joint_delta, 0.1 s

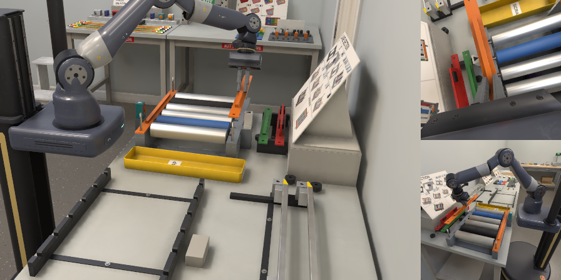R joints -32 55 50 -21 89 125, 569 224 187, 0 -43 -91, -100 0 0, 11. Torso joints 570. Base. Camera 704 -1260 666, -15 90 -42, 98 17 3

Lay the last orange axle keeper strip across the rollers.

R477528471507507519489 B500500500
